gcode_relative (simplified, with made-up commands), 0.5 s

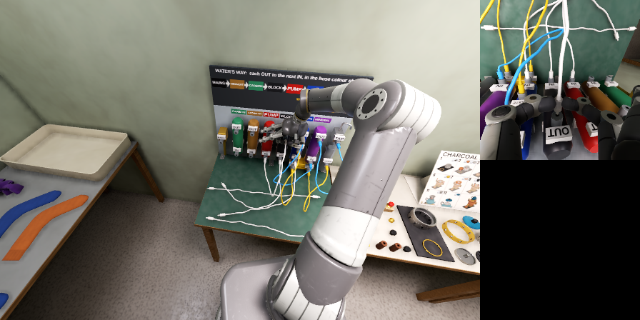R 684 -175 1052, 21 12 -97, 28 94 18, 8, tips 0 -19 157, 30 126 156, 0 12 160, -30 126 156. Base. Head -8 48. Camera 18 145 1712, 66 -9 -74, -14 -99 0

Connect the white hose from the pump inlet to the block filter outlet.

G91 G1 X8.2 Y-2.5 Z-3.4 A0.0 B0.0 C0.0 S0.0
